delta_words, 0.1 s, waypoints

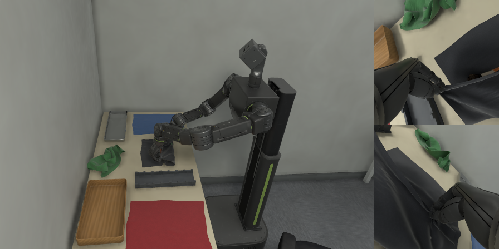R -84 1040 1437, -7 100 -1, -99 -7 -14, 0, tips 12 35 105, 17 42 106, 2 39 106, -11 38 102, -23 40 92. L -86 1004 1255, 41 90 13, 86 -43 28, 0, tips 13 -37 104, 19 -42 106, 3 -36 104, -10 -38 102, -23 -40 92. Base. Camera 1069, 4 52 85, 100 -7 0

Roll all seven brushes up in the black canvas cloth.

R left 7 up 4 near 1 tipright 4t504529484i499483492m503491495r500501500l500500500 L left 7 down 3 near 1 cw 1 tipright 1t504472484i496519491m501507496r500499500l500500500 B500501500
